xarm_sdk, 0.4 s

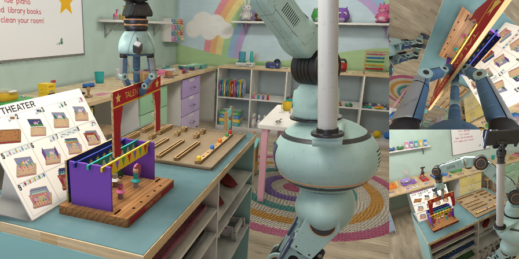R 386 455 314, 1 -4 -100, 100 1 1, 1, tips 0 -11 146, 6 5 145, -4 5 146. Base. Camera -120 1361 476, 35 -90 -25, -93 -36 2
arm.set_servo_cartesian([385.5, 455.3, 313.9, 179.7, 2.1, 90.8])
arm.set_gripper_position(4)
arm.move_thumb(0.0, -10.9, 146.4)
arm.move_index(5.7, 4.9, 145.2)
arm.move_middle(-4.4, 4.9, 145.7)
base.move(0.0, 0.0, 0.0)

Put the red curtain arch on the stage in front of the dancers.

arm.set_servo_cartesian([384.0, 458.3, 224.0, 179.7, 1.7, 90.8])
arm.set_gripper_position(132)
arm.move_thumb(0.0, 11.9, 131.6)
arm.move_index(-19.0, -11.1, 123.8)
arm.move_middle(20.3, -11.4, 123.8)
base.move(-0.1, 0.0, 0.0)
